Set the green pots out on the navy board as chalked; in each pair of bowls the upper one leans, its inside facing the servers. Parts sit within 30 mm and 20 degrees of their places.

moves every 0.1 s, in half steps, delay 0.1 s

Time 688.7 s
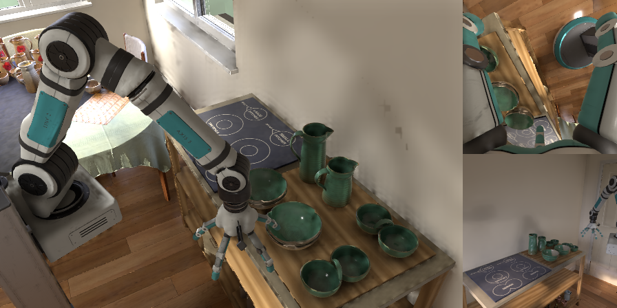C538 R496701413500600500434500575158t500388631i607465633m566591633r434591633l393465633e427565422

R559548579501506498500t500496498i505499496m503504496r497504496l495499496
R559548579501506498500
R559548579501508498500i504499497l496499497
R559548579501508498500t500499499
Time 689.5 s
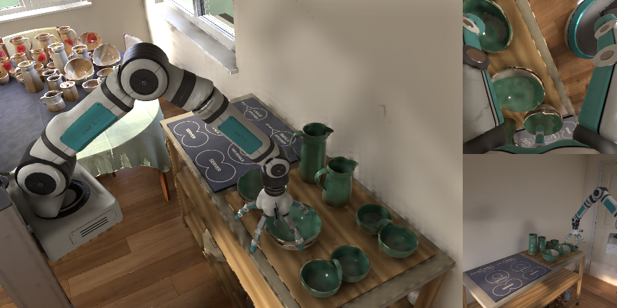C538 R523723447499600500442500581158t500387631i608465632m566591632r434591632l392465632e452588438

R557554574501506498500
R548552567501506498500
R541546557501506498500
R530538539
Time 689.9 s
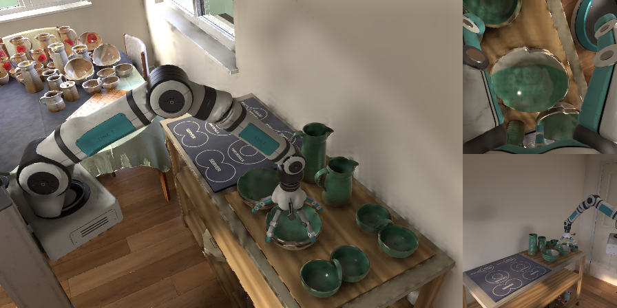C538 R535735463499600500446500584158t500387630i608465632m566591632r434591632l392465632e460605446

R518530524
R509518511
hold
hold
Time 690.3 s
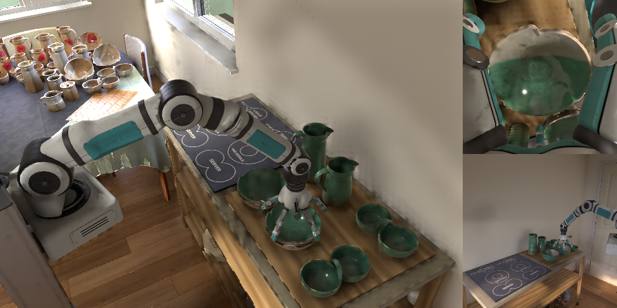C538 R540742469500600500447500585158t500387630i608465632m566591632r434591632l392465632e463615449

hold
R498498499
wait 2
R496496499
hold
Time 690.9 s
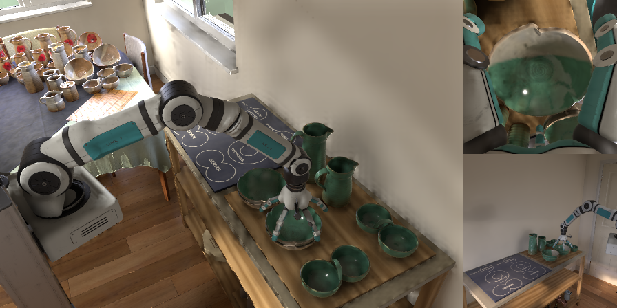C538 R541742469500600500447500585158t500387630i608465632m566591632r434591632l392465632e463615449

hold
R498500499500502500500
R497510501t500504504i496501502m498497502r502497502l504501502
R496520501t500503502i496501503m498497503r502497503l504501503
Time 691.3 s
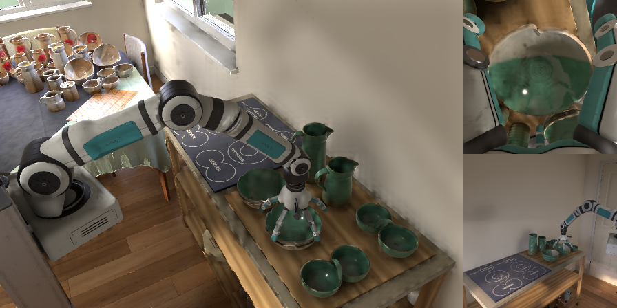C538 R540742469500600500447500585158t500387630i608465632m566591632r434591632l392465632e463615449

R496522499t500512507i483505510m490486510r510486510l517505510
R496516499t500502502i498500501m499499501r501499501l502500501
R496508499t500504502i495501503m498497502r502497502l505501503
Rt500496499i506498496m503504496r497504496l494498496
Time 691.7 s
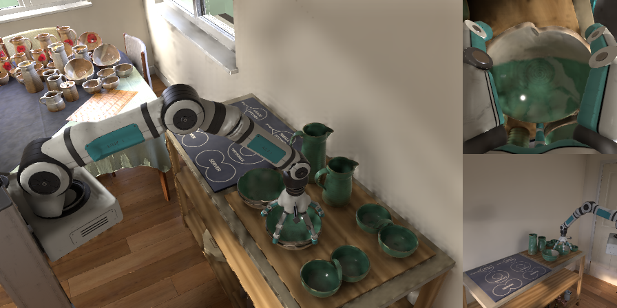C538 R540747469500600500448500585158t500395636i598468638m561583639r440583639l402468638e464618450

Rt500498499i504499497l496499497
hold
Rt500502502i497501502m498498502r502498502l503501502
Rt500506504i493503505m496494505r504494505l507503505
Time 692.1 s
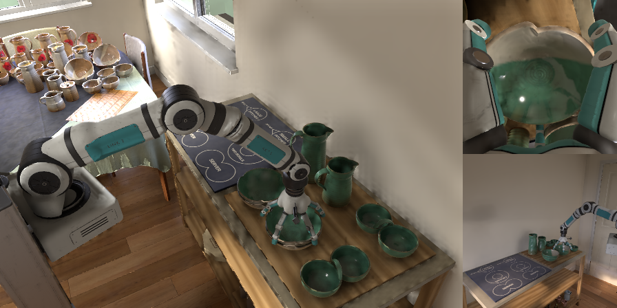C538 R540747469500600500448500585158t500392635i603467635m563587635r437587635l397467635e464618450

Rt500509507i489504508m494491508r506491508l511504508
Rt500511507i489504508m493490508r507490508l511504508
Rt500501501i497501502m498498502r500499501l501500501
Rt500511504i484505506m490486506r510486506l516505506
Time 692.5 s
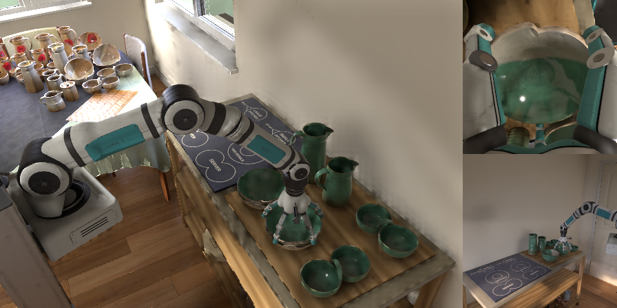C538 R540747469500600500448500585158t500396639i597469640m560582640r440583640l402469639e464618450

Rt500524508i466511510m479471510r522470510l535511510
Rt500534510i452515509m470459509r531458510l550515510
R498498499t500534510
R498484499
R498464499t500533510m471462509
R500434500
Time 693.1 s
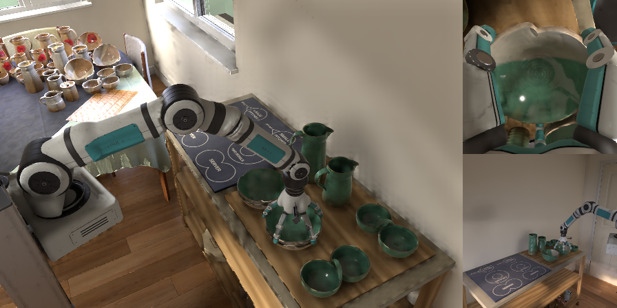C538 R540746469500600500448500585158t500398639i594469640m558579641r441580640l404470640e464618450

R496410499
R487396494i455516509m471463509l549513510
R476392488
R471390487
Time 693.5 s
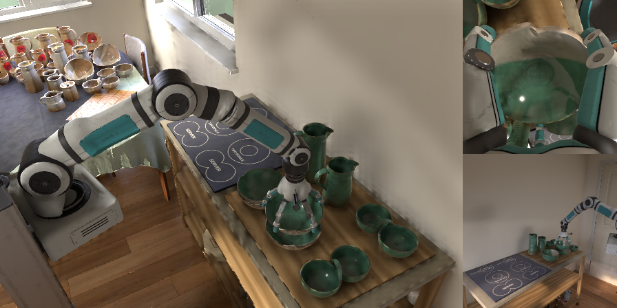C538 R540733469500600500448500585158t500398639i594469640m558579641r441580640l404470640e460605448

R471390487
R469390486i455515509l549512510
R469392484
R469396484
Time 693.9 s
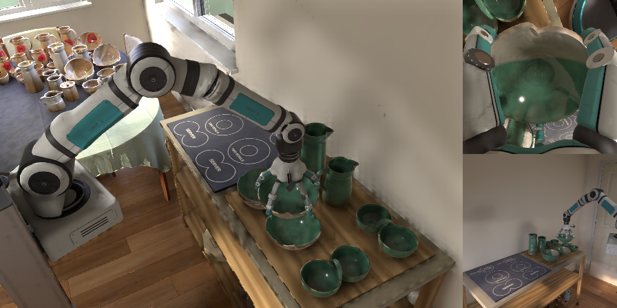C538 R533707466500600500448500585158t500398639i594469640m558579641r441580640l404470640e450588445

R473402487
R478422491
R483444493m470464509l550511510
R491470495
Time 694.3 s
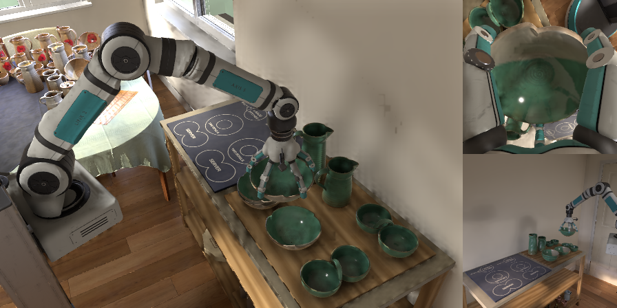C538 R527687463500600500448500585158t500398639i594469640m558579641r441580640l404470640e440576442

R496486499
R498496499
hold
hold
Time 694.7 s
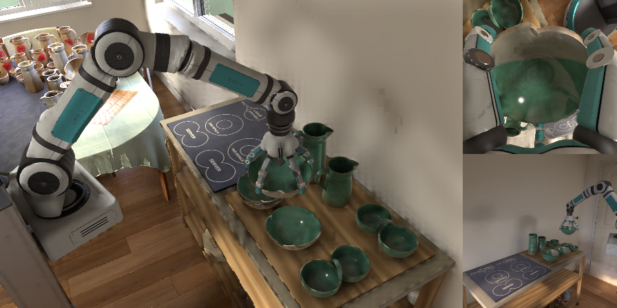C538 R526684463500600500448500585158t500398639i594469640m558579641r441580640l404470639e438574442

B504502500
B510506500
Rt499534510l551510510 B518511500
B525516500
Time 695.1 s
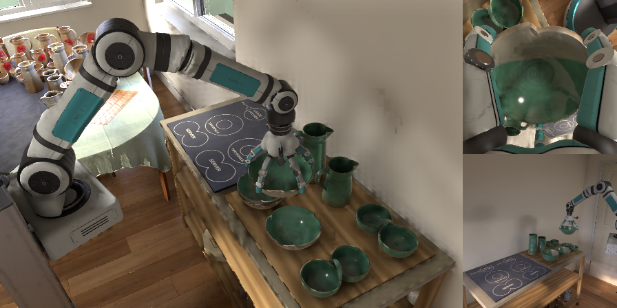C538 R527684464500600500448500585158t500398639i594469640m558579641r441580640l404470639e439574444

B531520500
B536523500
B541525500
B545528500
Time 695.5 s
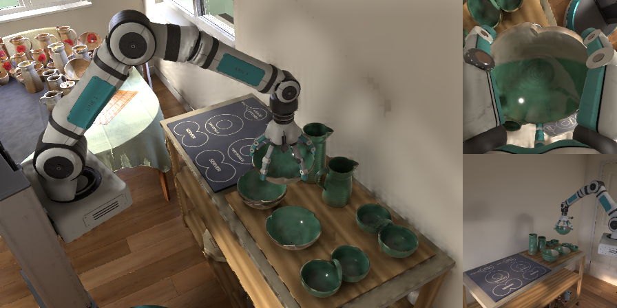C538 R531684479500600500448500585158t500398639i594469640m558579641r441580640l404469639e443575458

B547530500
B549531500
B549531500
B549530500
